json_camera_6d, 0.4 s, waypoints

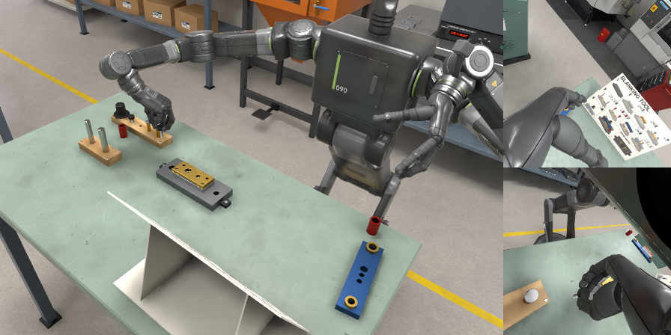R -282 -132 1243, -5 77 63, 99 10 -4, 14, tips 15 30 124, 24 59 125, 6 60 126, -10 43 56, -22 42 51. L 270 -47 783, -90 36 24, -23 -87 43, 96, tips 15 12 123, 21 -106 124, 4 -106 125, -13 -107 122, -28 -104 102. Base. Camera 816, 5 -77 -63
{"right": {"position": [-0.282, -0.132, 1.243], "rotation": [0.093, -0.626, 0.774, 0.994, 0.096, -0.042], "gripper": 0.014, "thumb": [0.015, 0.030, 0.124], "index": [0.024, 0.059, 0.125], "middle": [0.006, 0.060, 0.126], "ring": [-0.010, 0.043, 0.056], "little": [-0.022, 0.042, 0.051]}, "left": {"position": [0.270, -0.047, 0.783], "rotation": [-0.364, -0.329, -0.871, -0.230, -0.875, 0.427], "gripper": 0.096, "thumb": [0.015, 0.012, 0.123], "index": [0.021, -0.106, 0.124], "middle": [0.004, -0.106, 0.125], "ring": [-0.013, -0.107, 0.122], "little": [-0.028, -0.104, 0.102]}, "base": [0.000, 0.000, 0.000]}

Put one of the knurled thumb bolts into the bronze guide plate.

{"right": {"position": [-0.245, -0.101, 1.208], "rotation": [-0.398, -0.595, 0.698, 0.916, -0.220, 0.335], "gripper": 0.000, "thumb": [0.015, 0.044, 0.121], "index": [0.023, 0.053, 0.123], "middle": [0.006, 0.052, 0.123], "ring": [-0.010, 0.043, 0.055], "little": [-0.021, 0.041, 0.051]}, "left": {"position": [0.270, -0.047, 0.783], "rotation": [-0.363, -0.330, -0.871, -0.230, -0.874, 0.427], "gripper": 0.096, "thumb": [0.015, 0.012, 0.123], "index": [0.021, -0.106, 0.124], "middle": [0.004, -0.106, 0.125], "ring": [-0.013, -0.107, 0.122], "little": [-0.028, -0.104, 0.102]}, "base": [0.000, 0.000, 0.000]}
